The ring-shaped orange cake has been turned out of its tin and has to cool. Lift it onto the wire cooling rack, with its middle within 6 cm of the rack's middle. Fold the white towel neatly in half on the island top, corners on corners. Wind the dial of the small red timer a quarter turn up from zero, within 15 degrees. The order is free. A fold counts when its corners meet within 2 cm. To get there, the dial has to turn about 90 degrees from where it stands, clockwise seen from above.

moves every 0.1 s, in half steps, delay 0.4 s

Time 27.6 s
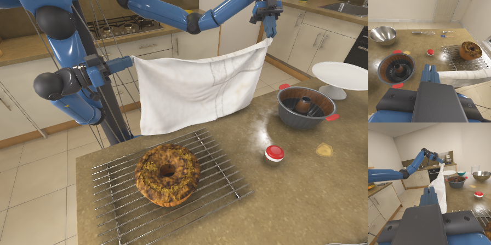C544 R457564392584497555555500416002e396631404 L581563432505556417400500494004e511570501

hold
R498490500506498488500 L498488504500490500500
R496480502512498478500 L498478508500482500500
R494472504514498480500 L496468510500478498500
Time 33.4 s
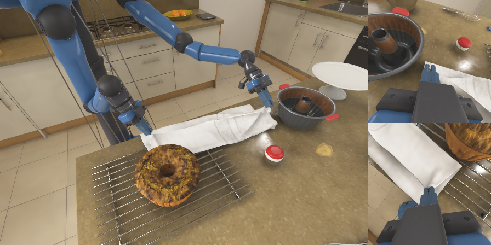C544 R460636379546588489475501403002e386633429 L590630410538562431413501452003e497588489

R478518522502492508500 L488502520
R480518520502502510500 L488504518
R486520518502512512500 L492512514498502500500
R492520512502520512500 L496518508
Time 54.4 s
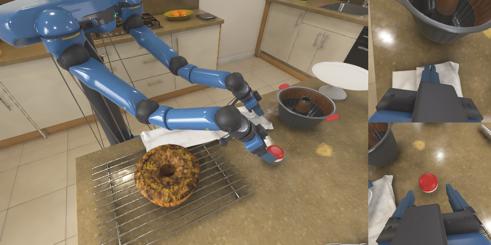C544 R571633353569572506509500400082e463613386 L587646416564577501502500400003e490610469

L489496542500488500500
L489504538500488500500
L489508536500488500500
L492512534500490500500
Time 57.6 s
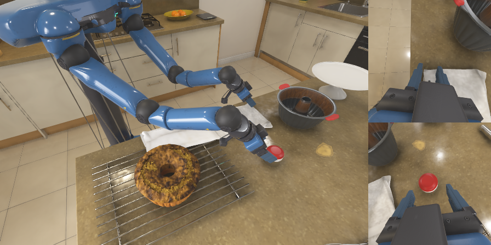C544 R571633353569572506509500400082e463613386 L581647438563577514522500403036e486626478

L482458504500514502500
L472452504500522504500
L464448503500528506500
L458446505500532508500
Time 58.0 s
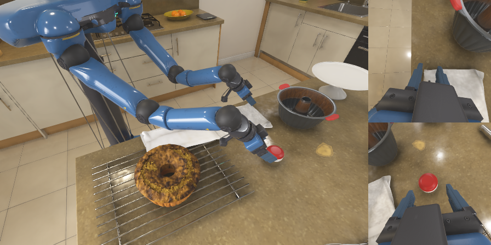C544 R572633353569572506509500400082e463613386 L581644438563577514522500402036e486626478

L462450505500532506500
L468462504500526506500
L480476502500516504500
L492490500
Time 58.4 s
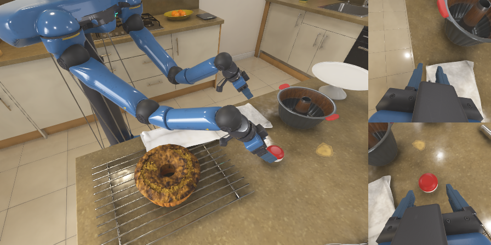C544 R571633353569572506509500400082e463613386 L574632439562579502503500400036e485629481

hold
hold
hold
R506504502
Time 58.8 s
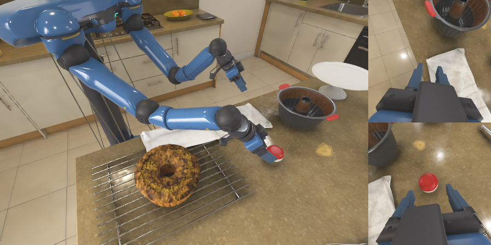C544 R571633353569572506509500400082e463613386 L568625440559580492487500401036e486629482

R514510504
R522516506
R528520506
R532522506
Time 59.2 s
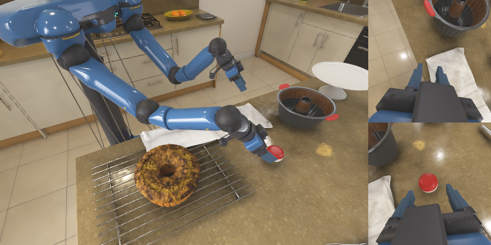C544 R572633353569572506509500400082e463613386 L568625440559581492486500401036e486629482

R532522504
R526516502
R516510502
R508506502
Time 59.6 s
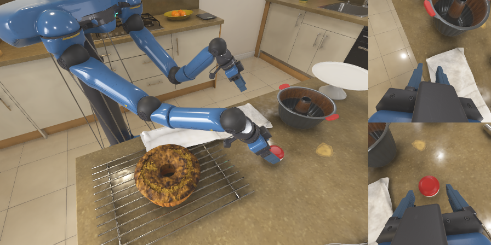C544 R576637354569572506509500400082e466609386 L568625440559581492486500401036e486629482

hold
hold
hold
hold
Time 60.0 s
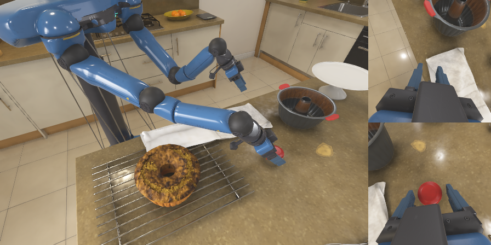C544 R582641355569572506509500400082e469599386 L568625440559581492486500401036e486629482

hold
R498498502
hold
R500498500
R500498500
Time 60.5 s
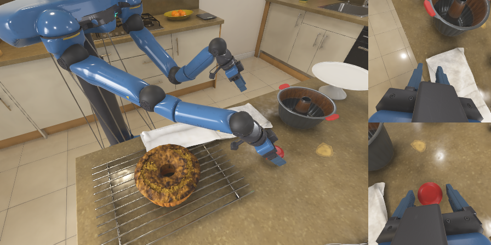C544 R582641355569572506509500400082e470598386 L568625440559581492486500401036e486629482

hold
hold
R500500500500500500460
R500500500500500500460
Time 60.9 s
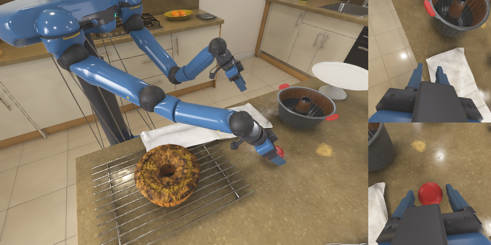C544 R582641355569572506509500400082e470599387 L568625440559581492486500401036e486629482

R500498500500500498460
hold
hold
R498500500500500500460
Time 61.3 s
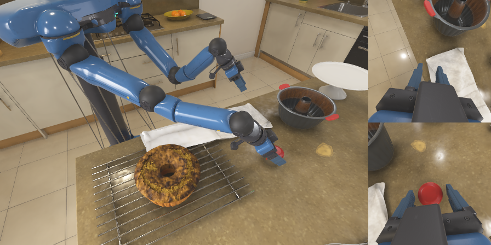C544 R582641355569572506509500400082e470598387 L568625440559581492486500401036e486629482

R498500502500500500490
R498500502500500500490
R500502500500498500490
R500508500
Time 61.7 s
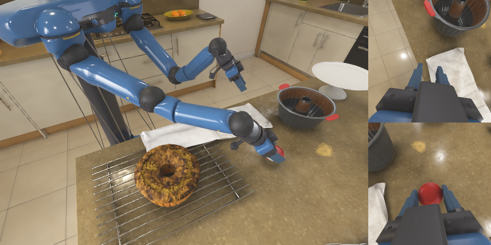C544 R582641355570572506509500400061e469599387 L568625440559581492486500401036e486629482

R500512498500504500500
R500512498500512500500
R500512498500522502500
R500512498500532502500
